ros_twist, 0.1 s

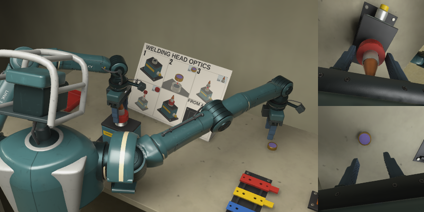R 408 -718 93, 1 1 -100, -100 6 -1, 54. L 389 -147 152, 1 -1 -100, -96 29 -1, 67. Base. Camera -704 -343 999, 81 4 -59, 6 -100 2

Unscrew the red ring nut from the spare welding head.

right_twist: {linear: {x: 0.000, y: 0.000, z: 0.000}, angular: {x: 0.00, y: 0.00, z: 0.00}}
right_gripper: {position: 0.054}
left_twist: {linear: {x: -0.003, y: 0.000, z: 0.001}, angular: {x: 0.04, y: 0.02, z: -2.04}}
left_gripper: {position: 0.072}
cmd_vel: {linear: {x: 0.000, y: 0.000}, angular: {z: 0.00}}
